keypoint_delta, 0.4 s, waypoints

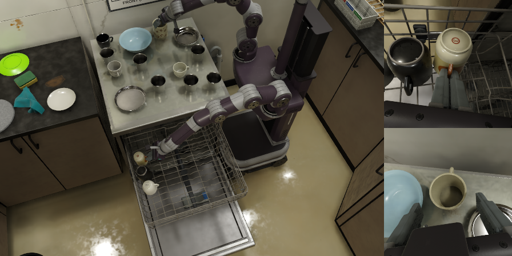R -156 1259 1449, -38 78 49, 80 1 60, 94. L -235 1639 829, -61 79 2, -5 -6 100, 6. Base. Camera 2241, 0 85 53, 100 0 0

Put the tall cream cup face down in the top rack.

R484535525499501494496500499 L499531502503503495502503507 B500500500
